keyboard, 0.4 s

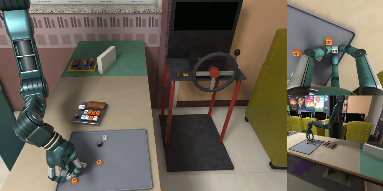R -265 675 459, 0 100 0, -100 0 9, 26, tips 0 -21 153, 19 11 153, -18 11 152. Base. Camera 1495, 0 58 81, 100 -1 0

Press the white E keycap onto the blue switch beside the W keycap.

> x12 thumb 0 6 0 index -5 -3 0 middle 5 -4 0
